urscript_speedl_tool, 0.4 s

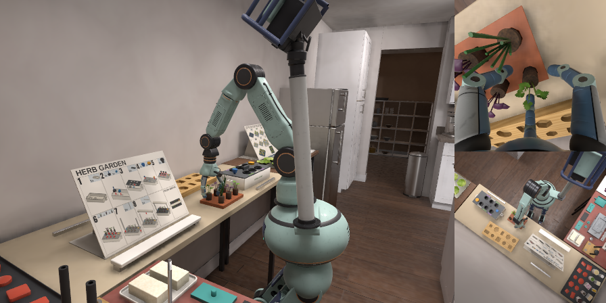R -74 467 1331, -1 100 0, -100 -1 -10, 67, tips 0 -41 147, 36 21 147, -36 21 147. Base. Camera 517, 1 19 98, 100 -3 0

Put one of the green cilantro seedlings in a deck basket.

speedl(in_tool([0.000, 0.000, 0.000, 0.00, 0.00, 0.00]), a=5)
rq_move(197)
set_thumb([0.000, 0.047, 0.000])
set_index([-0.038, -0.023, 0.000])
set_middle([0.041, -0.025, 0.001])
set_base([0.000, 0.000, 0.000])
